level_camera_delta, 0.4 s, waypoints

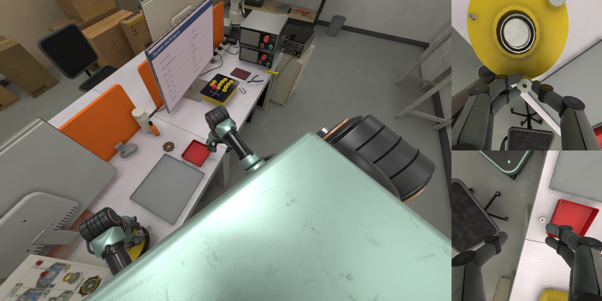R -30 689 397, 0 100 0, -98 0 20, 58, tips 0 -38 145, 12 37 146, -12 37 147. L -352 732 35, -1 100 -4, -35 3 94, 14, tips 0 15 145, 12 -16 147, -12 -15 146. Base. Camera 886, 0 87 49, 100 0 0

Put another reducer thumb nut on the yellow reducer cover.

R500500500500500500501t500500500i500501500m500500500 L495504497501500502487t500490496i500509497m500506498 B500500500
